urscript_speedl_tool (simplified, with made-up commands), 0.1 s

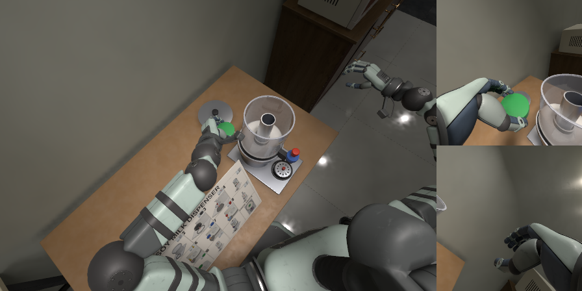R 428 622 524, -54 70 48, -45 -71 54, 32, tips 12 16 104, 18 62 105, 4 61 105, -10 62 102. L 5 632 337, 52 79 33, 53 1 -85, 50, tips 13 -7 105, 20 -69 105, 5 -70 105, -8 -36 46. Base. Camera 1030, -2 91 41, 100 3 0

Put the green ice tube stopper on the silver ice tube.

right: speedl(in_tool([0.000, 0.000, 0.000, 0.00, 0.00, 0.00]), a=5)
right: rq_move(152)
right: set_thumb([0.000, 0.000, 0.000])
right: set_index([0.000, 0.000, 0.000])
right: set_middle([0.000, 0.000, 0.000])
right: set_ring([0.000, 0.000, 0.000])
left: speedl(in_tool([0.185, 0.018, 0.141, 0.13, 0.00, -0.12]), a=5)
left: rq_move(144)
left: set_thumb([0.000, 0.000, 0.000])
left: set_index([0.000, 0.000, 0.000])
left: set_middle([0.000, 0.000, 0.000])
left: set_ring([0.000, 0.000, 0.000])
set_base([0.000, 0.000, 0.00])
